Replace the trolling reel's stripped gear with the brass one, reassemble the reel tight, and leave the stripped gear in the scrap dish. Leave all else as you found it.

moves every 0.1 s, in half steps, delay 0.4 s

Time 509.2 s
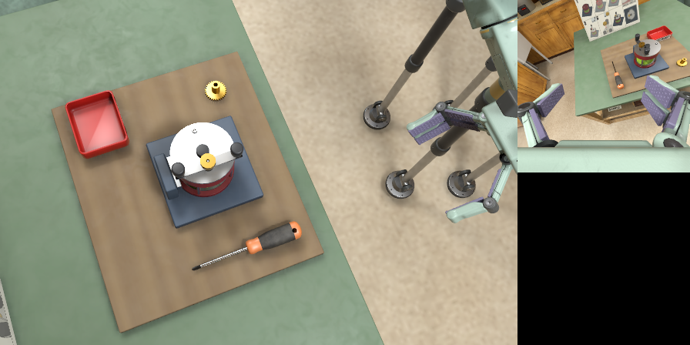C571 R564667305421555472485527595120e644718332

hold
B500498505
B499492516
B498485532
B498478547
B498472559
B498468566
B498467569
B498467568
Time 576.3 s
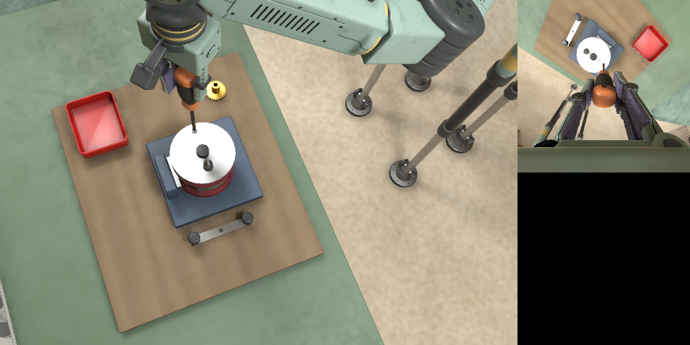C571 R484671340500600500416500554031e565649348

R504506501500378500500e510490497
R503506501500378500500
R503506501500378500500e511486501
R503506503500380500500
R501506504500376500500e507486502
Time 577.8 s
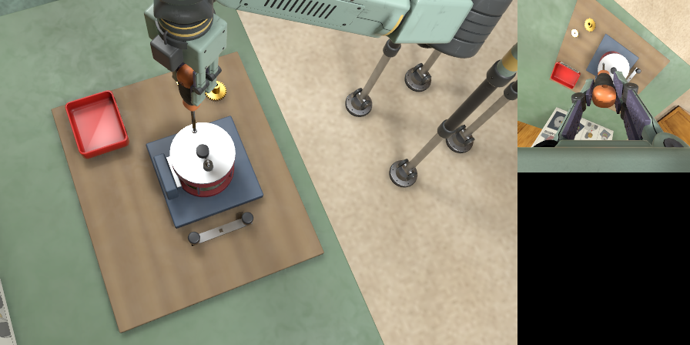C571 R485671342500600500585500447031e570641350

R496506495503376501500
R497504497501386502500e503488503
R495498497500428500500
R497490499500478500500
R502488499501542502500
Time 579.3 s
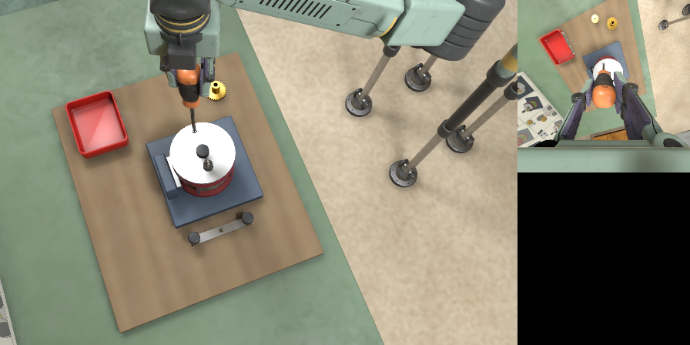C571 R485670342500600500599500486031e568643350

R501500496500618500500e498502501
R501500497498620501500
R499500498498618501500e497506499
R496500495500620500500
R497500497500620500500e492506500
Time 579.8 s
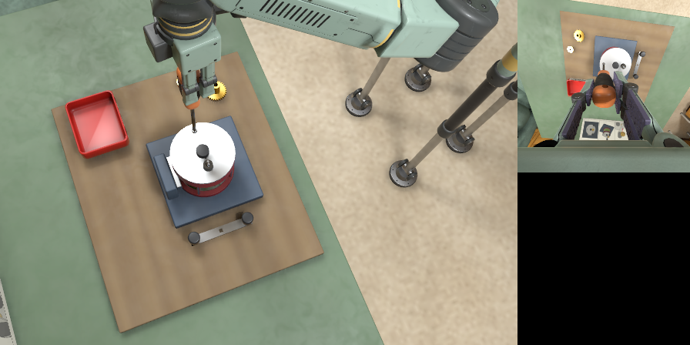C571 R485670341500600501535501406031e567646349

R495500497500620500500
R495498497500620500500e492506502
R496500499500618500500e497502503
R496500499500620500500
R497500499501618502500e498500501
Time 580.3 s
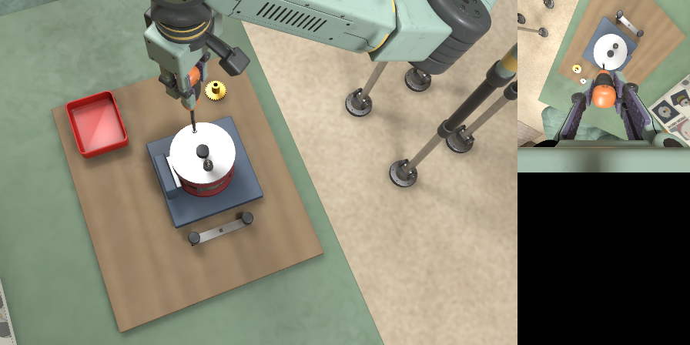C571 R485670340500600500433500425031e566648348

R498502501501612502500
R499508504498570501500
R499514503500528500500e505504494
R500512500
R499506498
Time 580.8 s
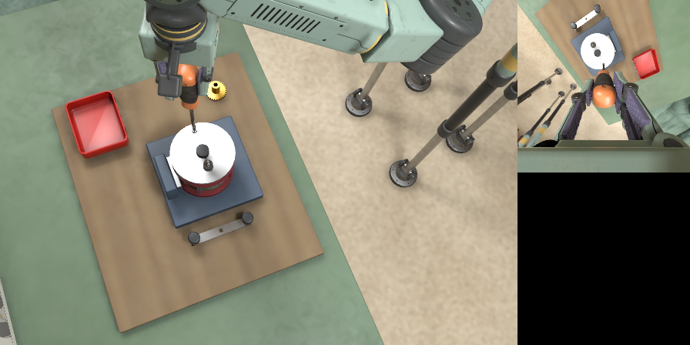C571 R484670339500600501403500525031e564649349

hold
hold
R501506497500450500500
R503506497500402500500e508496498
R504506499500382500500
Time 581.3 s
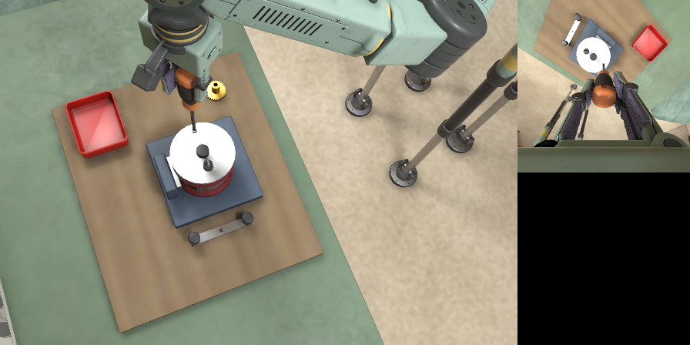C571 R484671340500600500416499554031e565649348

R502506499499380498500e513492500
R500506500499380498500
R501506502499380498500e507490502
R504506501500380500500
R503506501500376500500e515488500
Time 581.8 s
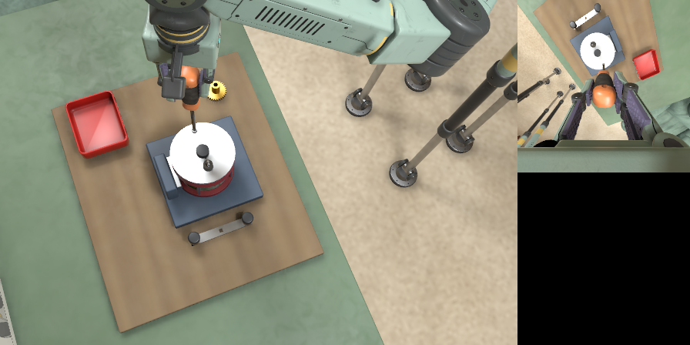C571 R484671340500600501401499513031e566648348

R503506503500376500500
R499506504499378498500
R497506505499378498500e504488507
R500506500502376499500
R499506504500378500500e506484506
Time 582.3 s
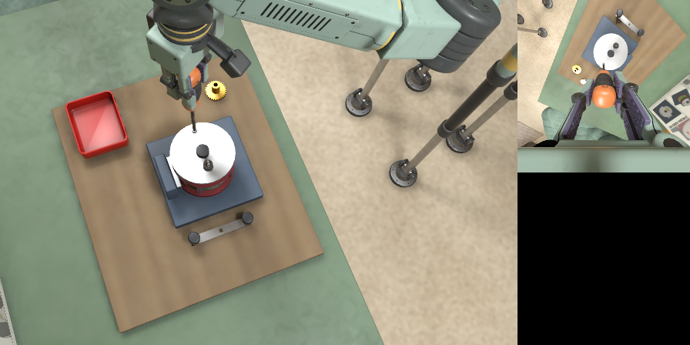C571 R485671340499600500441500419031e568645348

R499506504500378500500
R495506504499380498500
R496506499502380499500
R496506499502378499500
R494506502500380500500e495508497
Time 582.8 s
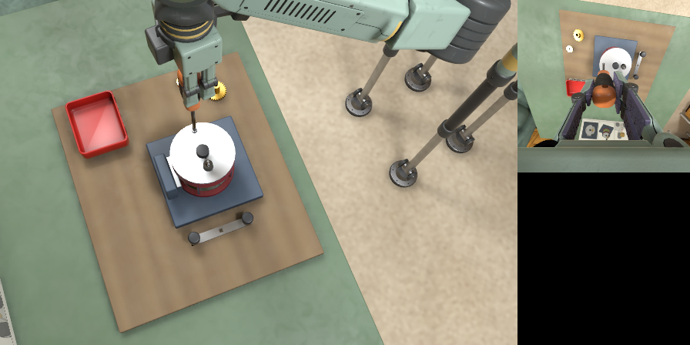C571 R485671341499600500554501416031e570642350

R496506501500378500500
R494506500500378500500
R496506495503376501500
R495504497500386500500e500488508
R495496497500426500500
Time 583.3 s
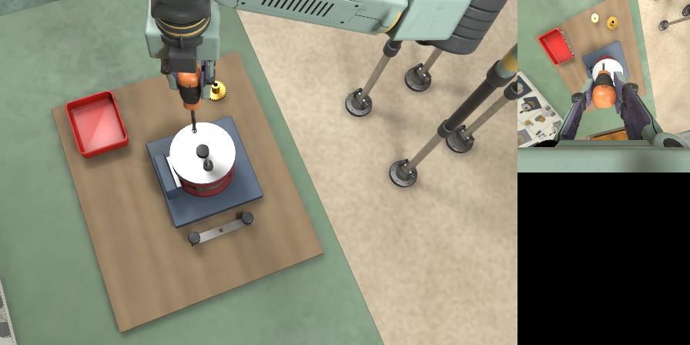C571 R485671342500600500600500508031e569641351

R497490499500480500500
R502488499501542502500
R507492502499592503500e502502493
R503498501500614500500e499508496
R503500501500618500500
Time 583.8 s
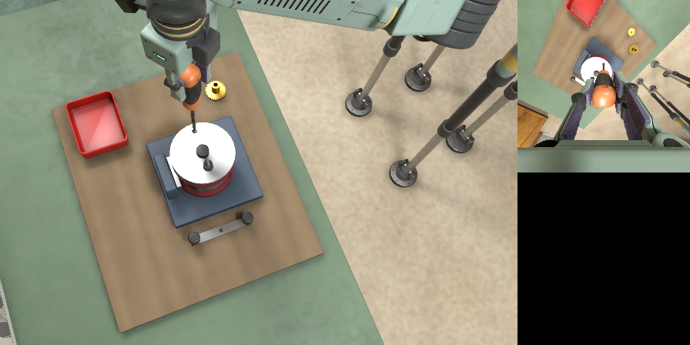C571 R484671341501600500551500586031e568639353

R504502501500620500500
R506500500500620500500e500512492
R503500501499618498500
R501498497500620500500e496508495
R503500497500618500500
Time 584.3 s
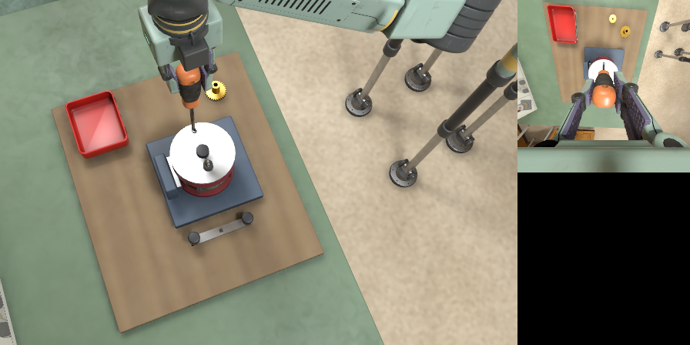C571 R484669342500600500596500529031e568641351

R503500497500618500500
R501500497500618500500e497512497
R501500496500616500500e499500503
R501500496500620500500
R499500496500618500500e496504499
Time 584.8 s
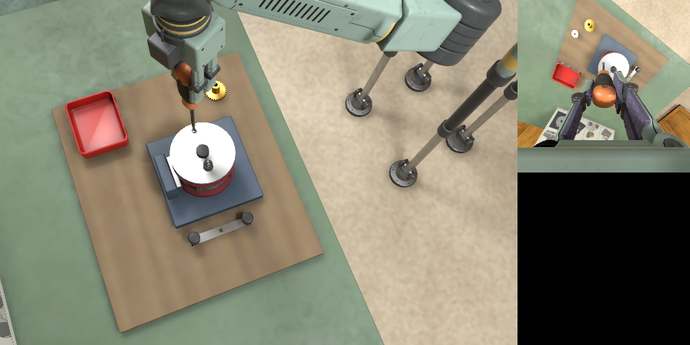C571 R485669341500600500577500437031e568644349

R497500497500618500500
R495498497500620500500
R495500497500618500500e494510502
R495500497500622500500
R500500500499620503500e499500498
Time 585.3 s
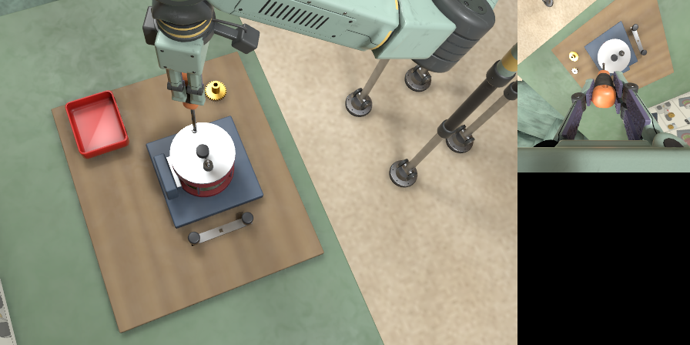C571 R485670340500600501471501404031e567647349

R498500501501620502500
R496498499500618500500e497500505
R494500502500614500500e497496505
R497508505498570501500
R500516500500526500500
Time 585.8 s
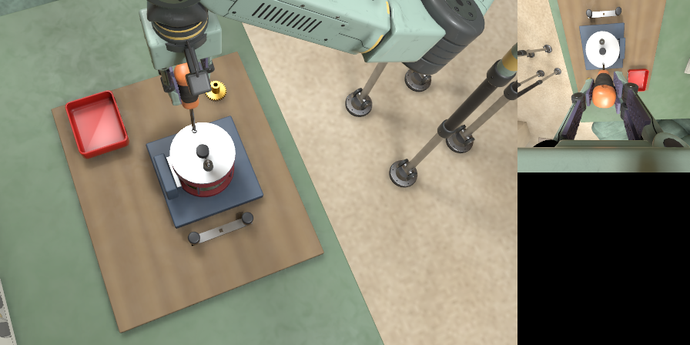C571 R484670340500600500402500482031e565648349

R499514498
hold
hold
R501506497500452500500
R503506497500404500500e511496494
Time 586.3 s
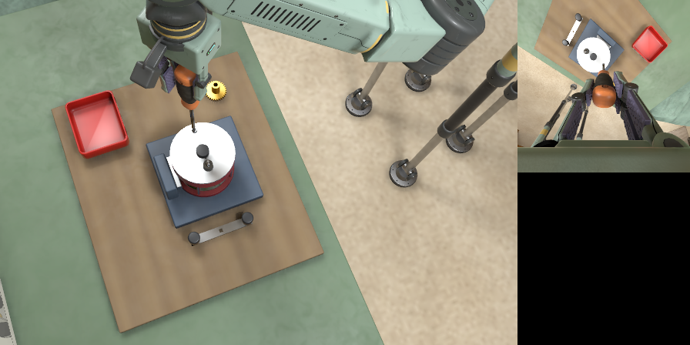C571 R484671340500600500416500554031e564649349

R503506497500382500500
R504506499500380500500e512490498
R504506501500378500500
R504506501500376500500e510488499
R501506502499378498500
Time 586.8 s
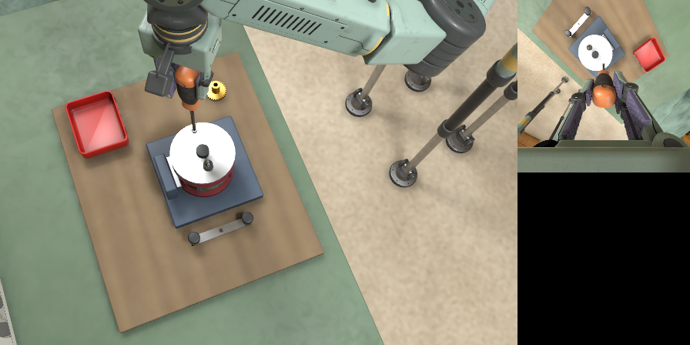C571 R484671340500600500403500524031e565649348

R499506503499378498500e506488505
R503506503500378500500
R501506502500380500500e511488501
R500506500502380499500
R496506501501378497500e505486509
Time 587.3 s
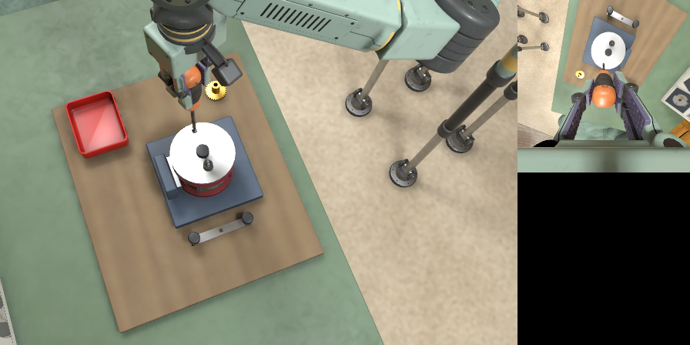C571 R485671340500600500433500426031e568646348

R497506503499378498500
R497506503499380498500
R499506503500380500500
R497506503500378500500
R497506503500378500500
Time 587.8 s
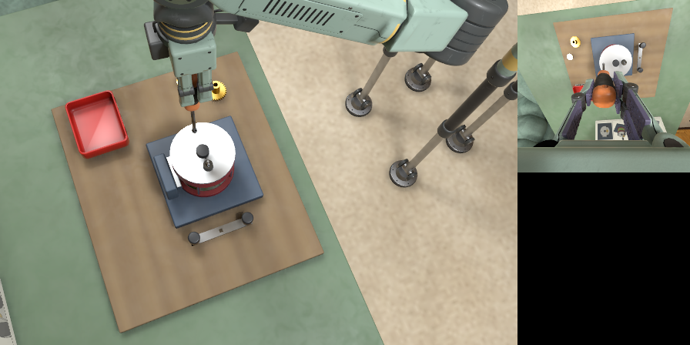C571 R485671341500600501535501406031e569642349

R492506502499378498500e492508502
R496506501500378500500e493506498
R494506500500378500500
R497506497501376502500
R494504494502386499500
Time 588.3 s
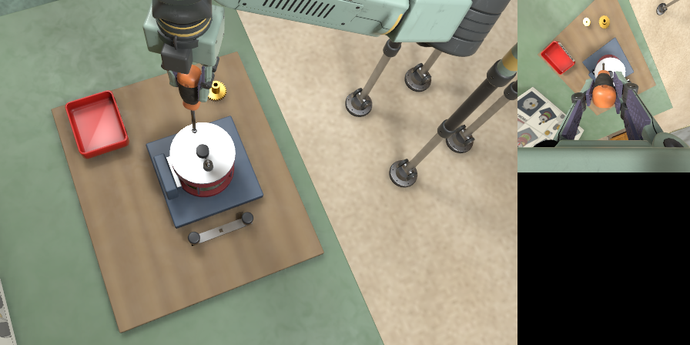C571 R485671341500600500597500475031e570640351

R495496497500430500500
R497490499500478500500
R503488501499540503500
R504492501501590502500
R503500501500614500500
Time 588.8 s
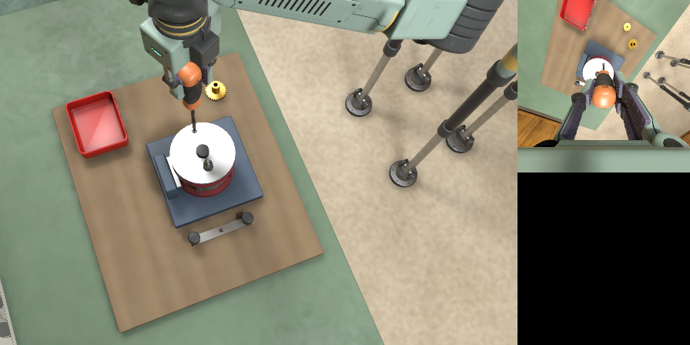C571 R484671341500600500560500580031e568641352

R504502501500616500500e497512490
R504500501500616500500
R504498501500618500500e498510494
R504500499500618500500
R503500497500618500500e498510494
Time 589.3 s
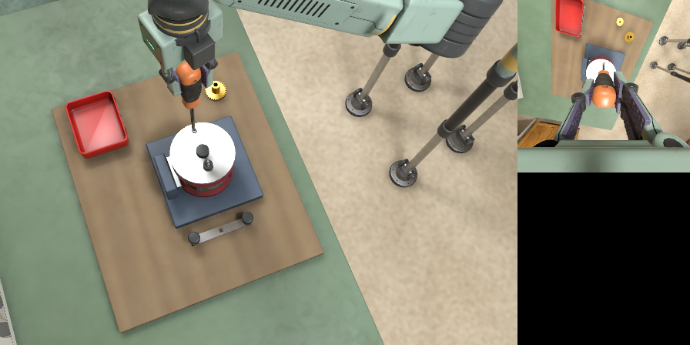C571 R484669341500600500582500557031e567642351

R503500497500620500500
R503500497500618500500e500500500
R501500496500620500500
R501498497498620501500e497504499
R499500498498620501500
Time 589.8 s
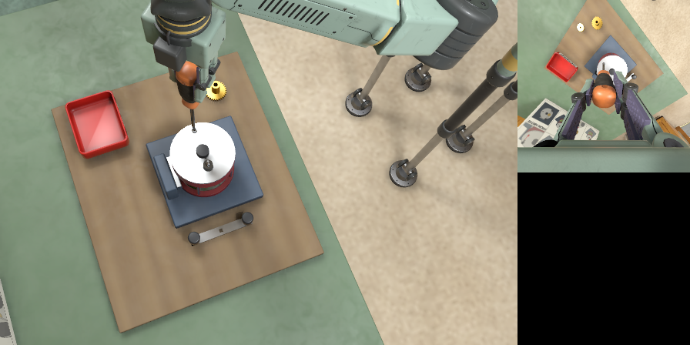C571 R485669341500600501584501445031e567645349

R498500494500620500500e496508499
R497500497500618500500
R497500497500620500500e496504501
R495500497500620500500e497500505
R496498499500620500500
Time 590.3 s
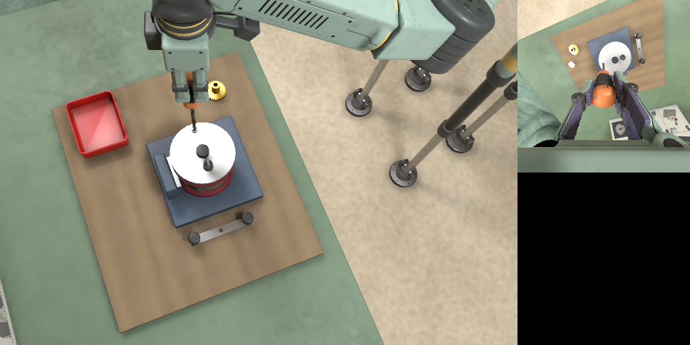C571 R485669340500600500491500400031e567647348

R496500499500618500500e499500504
R496500499500616500500
R497498499501618502500e499498503
R499502503501614502500
R496508501500572500500e504502499
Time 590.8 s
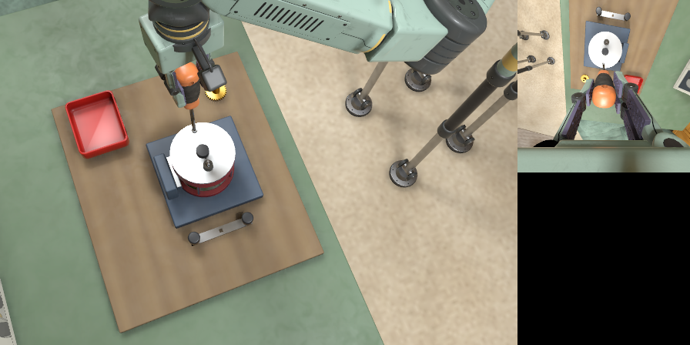C571 R484669340500600500408500462031e565648349

R498516501500526500500
R500512500500504500500
hold
hold
R501506497500452500500
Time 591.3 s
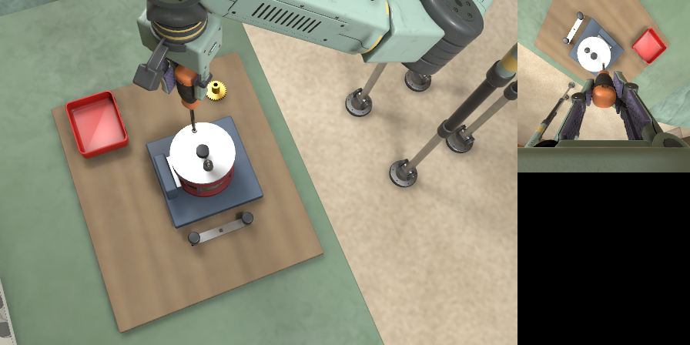C571 R484670340500600500415500552031e564649349

R503506497500406500500
R504506499500386500500e510494497
R502506499499382498500
R502506499499382498500e509490501
R504508501500382500500
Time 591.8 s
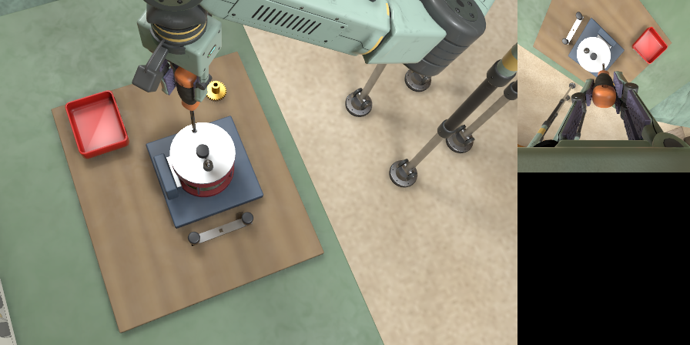C571 R484671340500600500410500543031e565649348

R504508501500382500500e512488498
R501508502499382498500e509488503
R500508500501382497500e506488505
R499508504499380498500e508488504
R501508504500382500500e509490501
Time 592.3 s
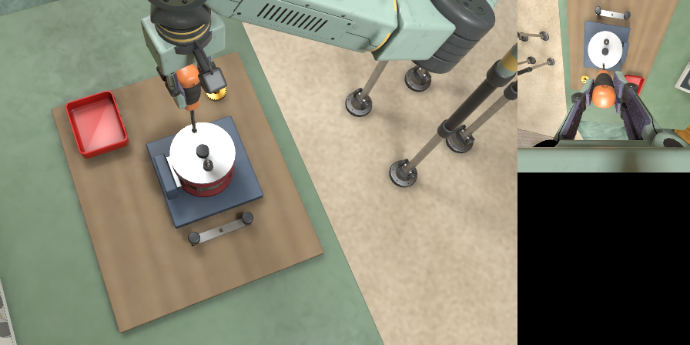C571 R485671340500600500411500454031e567647348

R501508504500382500500e506490500
R498508501502382499500e506488505
R498508501502384499500e502486506
R495508504499380498500e497500503
R495508504499390498500
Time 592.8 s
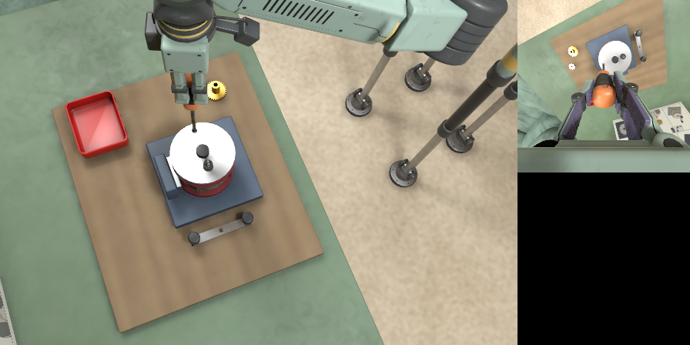C571 R485671341500600500497500400031e569643349

R499508503500430500500
R497508499502472499500
hold
hold
R499500498
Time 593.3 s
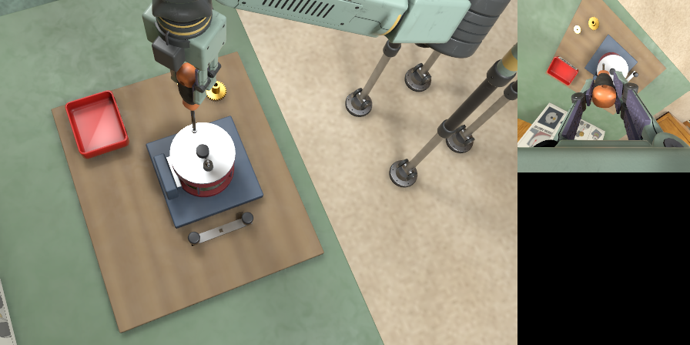C571 R485671342500600500589500455031e569641351

R499494498
R500486500
R501480504498502501500
R506480505497512503500
R505484503497524503500
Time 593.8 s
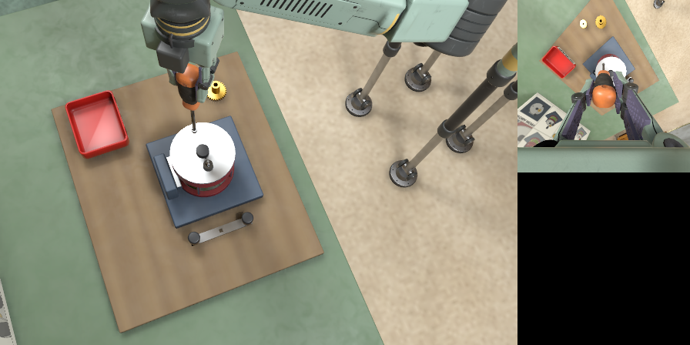C571 R485671341500600500594500466031e569641351

R511482503495546506500
R519476507492568509500e539490484
R527472506489586512500e543504470
R527474500488596510500e536516468
R519484494484604503500e530518476
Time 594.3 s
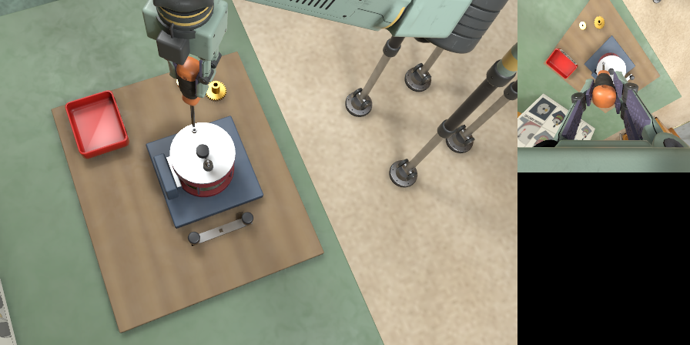C571 R485667342499600499591501458031e569640351

R515492493479606498500e526510483
R517498495474606498500e529510480
R520500490474606498500e537514478
R522502485474606498500e538520475
R524502482474608498500e542524472
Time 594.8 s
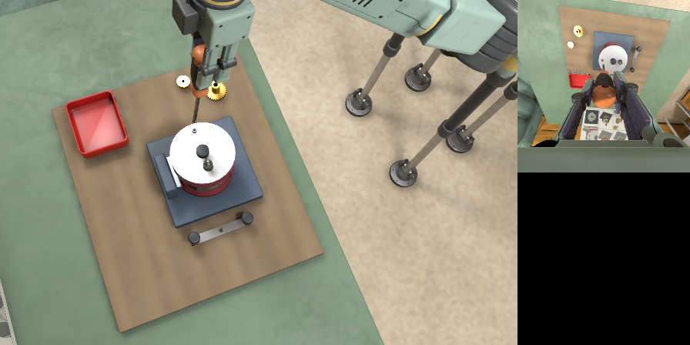C571 R491661342489599494544500410031e579641345

R523502478474610498500e543528472
R523502474474608498500e544526474
R523504468472604498500e549524476
R524504463469598501500e549526476
R527508458463586503500e555538474
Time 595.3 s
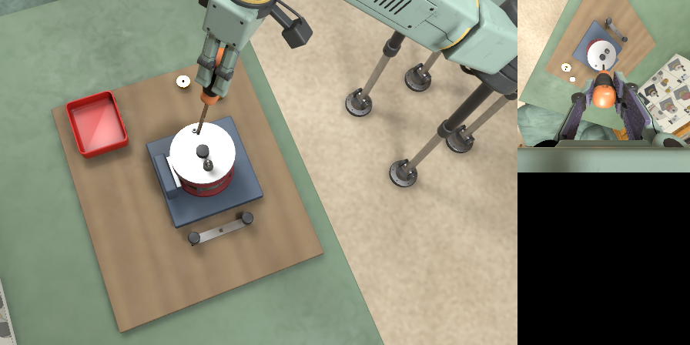C571 R496661339479597486443476421031e588645339

R529514447461574508500e563546474
R529520432457566511500e578556473
R534528422457560516500e588570474
R541538418454558521500e600592477
R542550422455552523500e600608485
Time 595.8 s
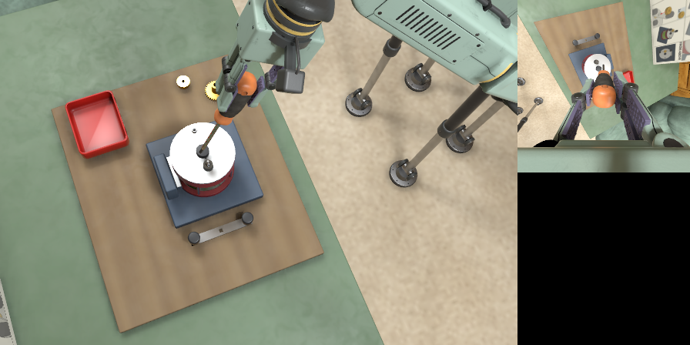C571 R503662331465592484406465504031e601653332

R540564433460542525500e597626497
R538580448463532528500
R536590461470522530500
R531596478474514531500e576654543
R524600488480508531500e562652558
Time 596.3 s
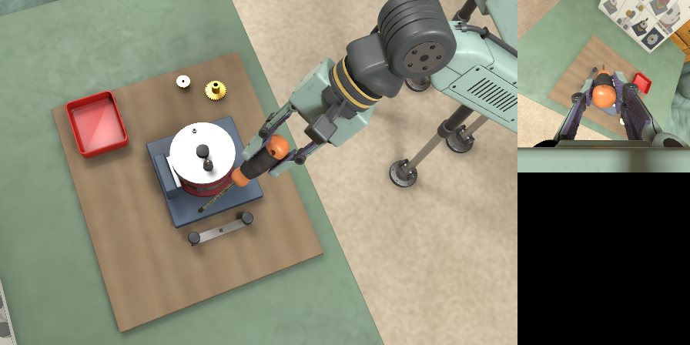C571 R512669313443579475428467560031e624674327

R520602496482504531500e549654575
R517602495484504530500
R512600498486502529500e525640599
R509602495486502529500e536598594
R505592496488502527500e549546570
